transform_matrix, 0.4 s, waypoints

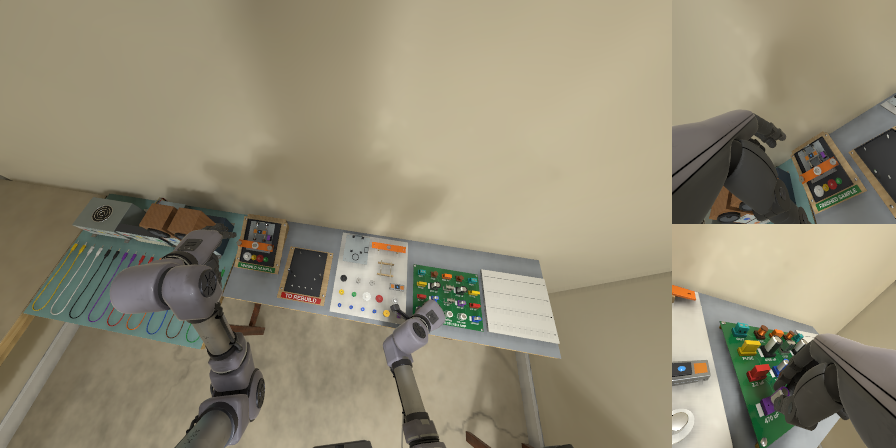R 264 -332 52, 8 -16 -98, 42 -89 18, 5, tips 13 39 123, 22 59 126, 5 58 126, -12 43 55, -28 41 51. L 427 264 374, 7 6 -100, -99 15 -5, 96, tips 15 12 123, 26 -105 124, 5 -106 125, -16 -106 122, -40 -102 103. Base. Head -6 64. Camera 221 -6 930, 43 -4 -90, -10 -100 0
right matrix: 0.902 0.423 0.082 0.264 0.431 -0.888 -0.160 -0.332 0.005 0.180 -0.984 0.052; gripper: 0.005; thumb: 0.013 0.039 0.123; index: 0.022 0.059 0.126; middle: 0.005 0.058 0.126; ring: -0.012 0.043 0.055; little: -0.028 0.041 0.051
left matrix: -0.149 -0.987 0.065 0.427 -0.986 0.153 0.062 0.264 -0.071 -0.055 -0.996 0.374; gripper: 0.096; thumb: 0.015 0.012 0.123; index: 0.026 -0.105 0.124; middle: 0.005 -0.106 0.125; ring: -0.016 -0.106 0.122; little: -0.040 -0.102 0.103
base: 0.000 0.000 0.000
head: -0.099 1.122

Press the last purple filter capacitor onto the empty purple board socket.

right matrix: 0.908 0.411 0.079 0.264 0.418 -0.894 -0.161 -0.332 0.004 0.179 -0.984 0.045; gripper: 0.000; thumb: 0.024 0.086 0.090; index: 0.019 0.029 0.110; middle: 0.005 0.029 0.107
left matrix: -0.149 -0.987 0.065 0.428 -0.986 0.153 0.062 0.265 -0.071 -0.055 -0.996 0.374
